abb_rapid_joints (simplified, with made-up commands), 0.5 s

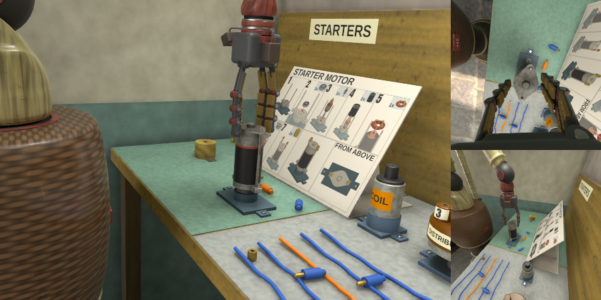R joints 3 8 26 113 -1 33 69, 485 -24 170, 0 -1 -100, 95 32 0, 72. Torso joints 275. Camera 61 -741 347, 44 86 -27, 90 -44 6
MoveAbsJ [2.8,7.7,25.7,113.2,-0.7,33.0,69.2], v10, fine, tool0;
g_MoveTo 72.3;
Set_torso [274.8];

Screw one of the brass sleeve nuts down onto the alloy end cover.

MoveAbsJ [5.8,3.1,23.0,114.5,-0.5,39.0,54.4], v150, fine, tool0;
g_MoveTo 32.3;
